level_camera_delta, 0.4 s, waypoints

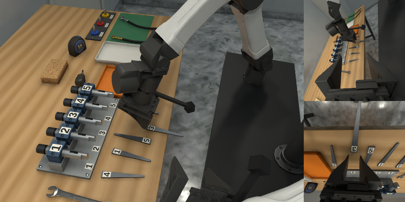R -8 632 535, -28 95 8, -29 0 -96, 32. L 82 453 273, -24 44 86, 87 49 -1, 75. Camera 662, 1 71 70, 100 -1 0

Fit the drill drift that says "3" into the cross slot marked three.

R511498496492501471500 L500500500
